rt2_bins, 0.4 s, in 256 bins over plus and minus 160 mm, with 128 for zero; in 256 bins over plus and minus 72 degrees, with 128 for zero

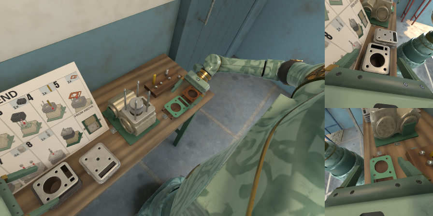R 390 -262 819, 2 81 -58, 100 -3 0, 104. L 426 329 855, 2 -82 -57, -100 -2 0, 110. Base. Camera 177 209 1457, 30 -47 -83, -69 -71 15

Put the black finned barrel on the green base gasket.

0 130 134 113 129 128 129 14 128 128 128 128 128 128 0 128 128 128
